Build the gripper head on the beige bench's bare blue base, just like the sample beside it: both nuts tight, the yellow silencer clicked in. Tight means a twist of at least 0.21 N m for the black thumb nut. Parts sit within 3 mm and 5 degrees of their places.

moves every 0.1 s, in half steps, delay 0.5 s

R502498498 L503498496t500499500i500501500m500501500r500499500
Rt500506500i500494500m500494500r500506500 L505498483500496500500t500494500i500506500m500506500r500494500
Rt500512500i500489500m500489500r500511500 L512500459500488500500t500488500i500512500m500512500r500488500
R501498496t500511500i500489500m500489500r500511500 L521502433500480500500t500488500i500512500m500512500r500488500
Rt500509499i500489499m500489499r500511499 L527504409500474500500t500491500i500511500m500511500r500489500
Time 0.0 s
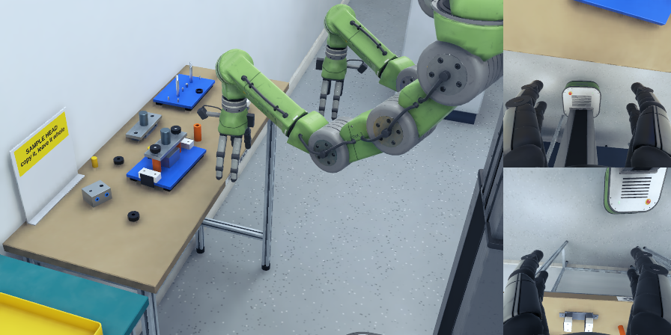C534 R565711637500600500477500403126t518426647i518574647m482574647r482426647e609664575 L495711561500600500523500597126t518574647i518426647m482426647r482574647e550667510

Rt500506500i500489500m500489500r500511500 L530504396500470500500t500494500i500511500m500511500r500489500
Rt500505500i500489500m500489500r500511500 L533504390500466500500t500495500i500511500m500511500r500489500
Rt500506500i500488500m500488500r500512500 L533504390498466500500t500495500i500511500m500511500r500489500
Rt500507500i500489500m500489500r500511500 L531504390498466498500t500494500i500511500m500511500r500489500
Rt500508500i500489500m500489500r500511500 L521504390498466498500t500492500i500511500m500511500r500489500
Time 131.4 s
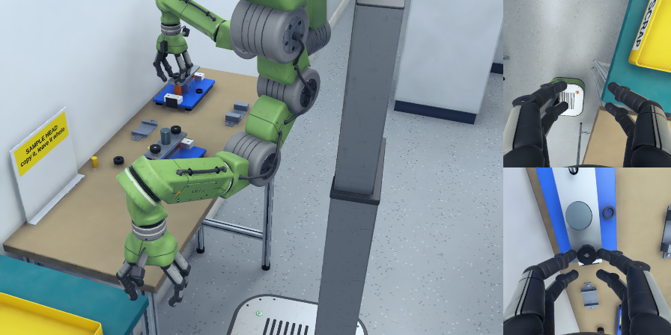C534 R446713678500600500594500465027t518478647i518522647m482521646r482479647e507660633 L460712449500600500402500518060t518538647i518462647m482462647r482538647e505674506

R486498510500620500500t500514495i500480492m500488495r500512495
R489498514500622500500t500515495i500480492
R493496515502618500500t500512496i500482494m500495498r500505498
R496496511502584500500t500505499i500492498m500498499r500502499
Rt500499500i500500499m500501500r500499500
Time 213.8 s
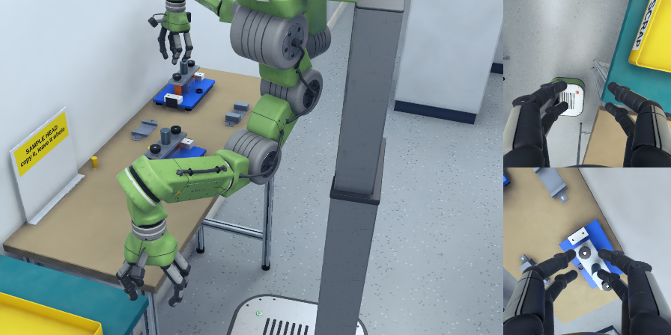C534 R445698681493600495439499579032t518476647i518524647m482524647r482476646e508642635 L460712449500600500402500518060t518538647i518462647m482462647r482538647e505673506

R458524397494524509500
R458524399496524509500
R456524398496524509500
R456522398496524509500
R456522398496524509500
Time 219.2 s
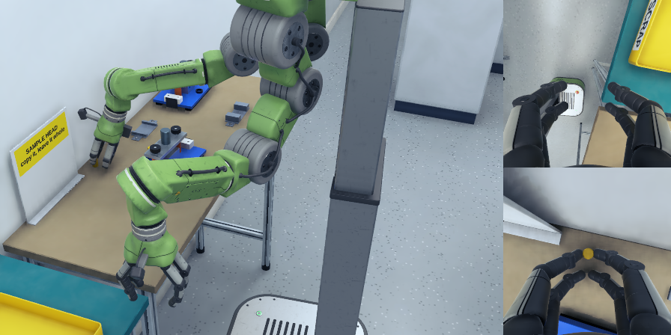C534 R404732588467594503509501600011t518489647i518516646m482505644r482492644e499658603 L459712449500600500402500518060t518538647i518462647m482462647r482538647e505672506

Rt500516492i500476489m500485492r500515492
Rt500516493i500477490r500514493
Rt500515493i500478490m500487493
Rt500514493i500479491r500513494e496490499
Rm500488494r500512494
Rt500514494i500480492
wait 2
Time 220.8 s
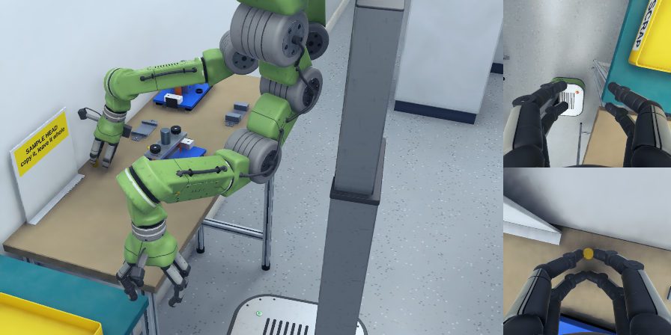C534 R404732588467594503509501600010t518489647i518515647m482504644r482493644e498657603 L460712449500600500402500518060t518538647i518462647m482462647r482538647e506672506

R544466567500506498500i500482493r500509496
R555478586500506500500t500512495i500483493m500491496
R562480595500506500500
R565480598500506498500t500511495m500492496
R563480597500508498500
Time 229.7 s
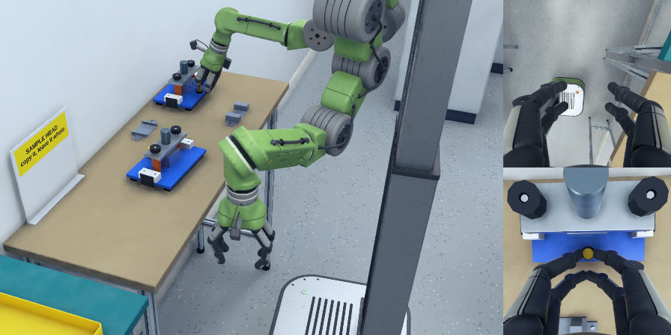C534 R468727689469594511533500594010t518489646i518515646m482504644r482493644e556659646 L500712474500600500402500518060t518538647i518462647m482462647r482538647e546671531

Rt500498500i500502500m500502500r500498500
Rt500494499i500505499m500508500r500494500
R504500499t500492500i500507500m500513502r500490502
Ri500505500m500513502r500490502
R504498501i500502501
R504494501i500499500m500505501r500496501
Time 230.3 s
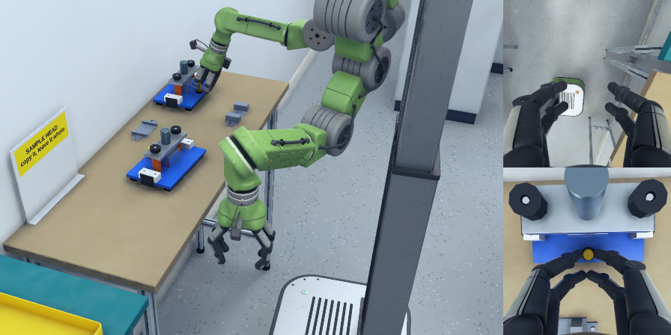C534 R468727689469594511533500594015t518486647i518518647m482506644r482491644e556659647 L500712474500600500402500518060t518538647i518462647m482462647r482538647e546671531

R504478499
R509462498t500497500i500501500m500504501r500496501
R515448497499500496500t500494500i500505500m500507500r500493500e505490497
R526444493496500489500e500496500
R539440487492500478500e489492504
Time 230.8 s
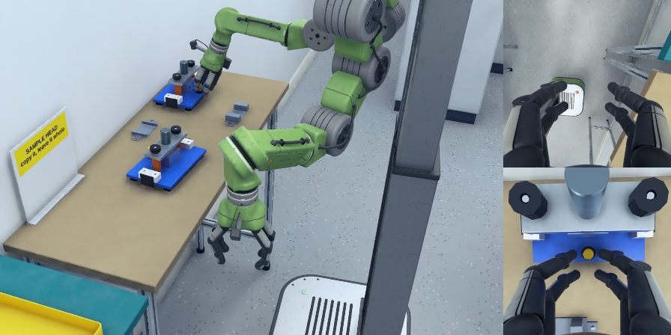C534 R468727689469594511533500594029t518478647i518523647m482520646r482480646e556659646 L500712474500600500402500518060t518538647i518462647m482462647r482538647e546671531

R550444483490500468500i500502500e480486508
R550450483488500465500r500499500e475484512
R545456486489500470500e475484512
R537466489490500476500e480484510
R526476493493500482500e484484507
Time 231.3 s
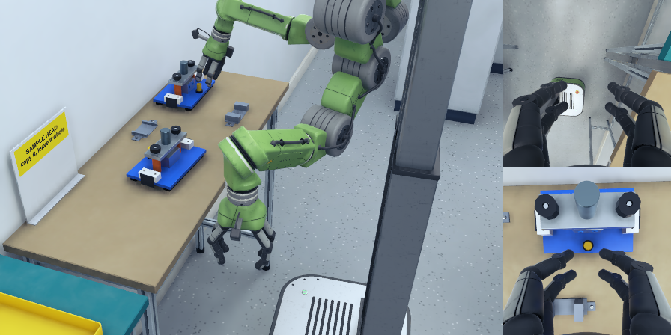C534 R472716687473596509533500594038t518473647i518527647m482527646r482474647e558658646 L500712474500600500402500518060t518538647i518462647m482462647r482538647e546671531

R517488497496500489500e489490506
Re493496503
hold
hold
hold
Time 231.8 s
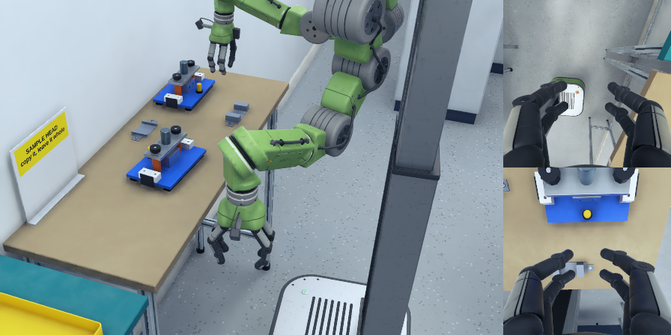C534 R483705683497600501533500594039t518472647i518528647m482528646r482472646e554655647 L500712474500600500402500518060t518538647i518462647m482462647r482538647e546671531

hold
R502500498
hold
hold
hold
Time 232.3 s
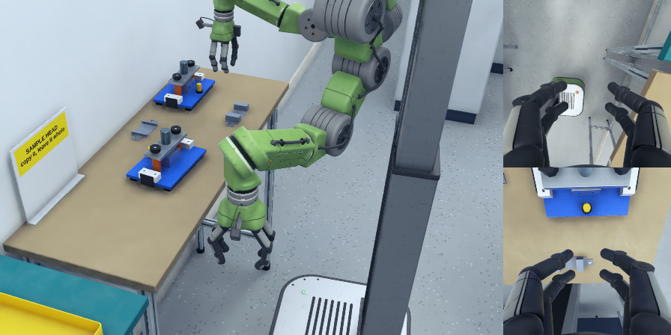C534 R485704683500600500533500594039t518472647i518528647m482528646r482472646e553653648 L500712474500600500402500518060t518538647i518462647m482462647r482538647e546671531

hold
hold
hold
hold
hold
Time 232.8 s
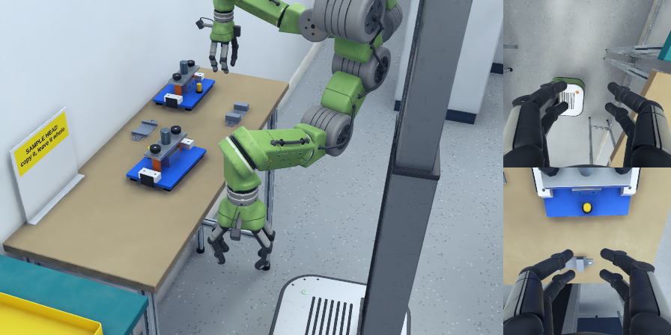C534 R485704683500600500533500594039t518472647i518528647m482528646r482472646e553653648 L500712474500600500402500518060t518538647i518462647m482462647r482538647e546671531

done
